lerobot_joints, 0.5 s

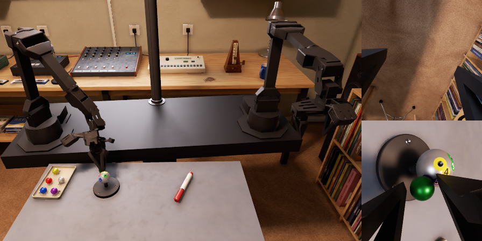R joints 65 6 138 -80 33 -142, 307 -192 64, 66 17 -73, 73 6 68, 31. L joints 2 -5 100 -4 84 2, 396 473 233, 1 6 -100, 0 100 6, 66. Camera 977 30 682, -84 7 -54, 8 100 -1
{"right_j1.pos": 65.3, "right_j2.pos": 5.5, "right_j3.pos": 137.7, "right_j4.pos": -80.4, "right_j5.pos": 32.7, "right_j6.pos": -142.2, "right_grip.pos": 46, "left_j1.pos": 1.8, "left_j2.pos": -4.5, "left_j3.pos": 99.8, "left_j4.pos": -3.7, "left_j5.pos": 84.3, "left_j6.pos": 1.9, "left_grip.pos": 100}

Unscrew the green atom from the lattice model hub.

{"right_j1.pos": 65.3, "right_j2.pos": 5.5, "right_j3.pos": 137.7, "right_j4.pos": -80.5, "right_j5.pos": 32.7, "right_j6.pos": -78.4, "right_grip.pos": 46, "left_j1.pos": 1.8, "left_j2.pos": -4.5, "left_j3.pos": 99.8, "left_j4.pos": -3.7, "left_j5.pos": 84.3, "left_j6.pos": 1.9, "left_grip.pos": 100}
